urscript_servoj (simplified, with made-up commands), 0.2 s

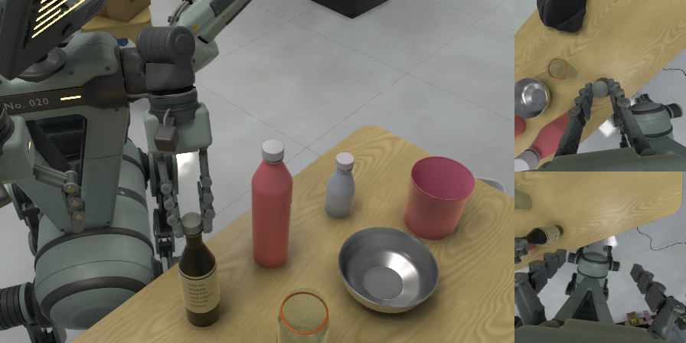R joints 135 15 -102 81 -48 98 -115, 481 10 1053, 0 0 -100, 0 -100 0, 116. L joints -3 134 33 128 120 -65 54, 446 215 988, 41 0 -91, 0 -100 0, 28. Torso joints 242. Camera 968 192 1573, -71 16 -69, 22 97 0
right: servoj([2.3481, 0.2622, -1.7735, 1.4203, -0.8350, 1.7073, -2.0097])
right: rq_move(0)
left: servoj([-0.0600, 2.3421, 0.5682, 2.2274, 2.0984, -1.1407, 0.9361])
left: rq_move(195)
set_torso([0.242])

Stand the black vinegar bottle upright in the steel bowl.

left: servoj([-0.0578, 2.3427, 0.5714, 2.2224, 2.1039, -1.1463, 0.9321])
left: rq_move(216)
